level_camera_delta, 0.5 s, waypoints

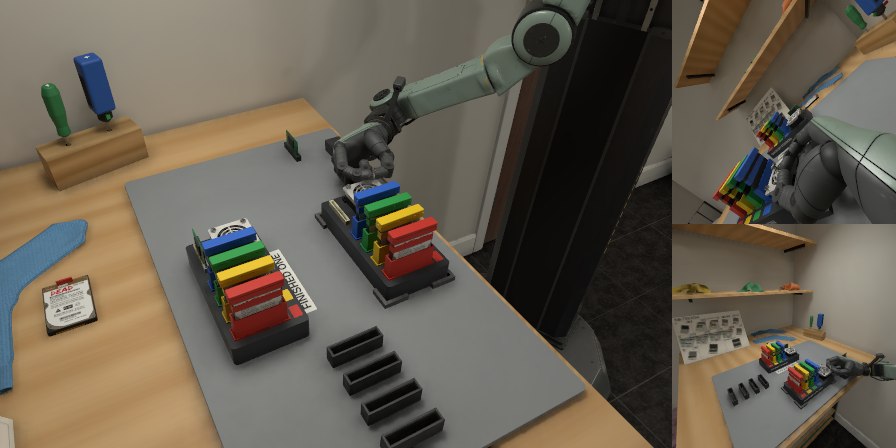R 66 568 781, 30 8 -95, -96 1 -30, 0, tips 23 46 129, 26 63 130, 8 53 80, -13 50 72. Base. Camera 649, 0 65 76, 100 0 0

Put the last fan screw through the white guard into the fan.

R500500502500500500501t500498500i500501500m500500500r500499501 B500500500
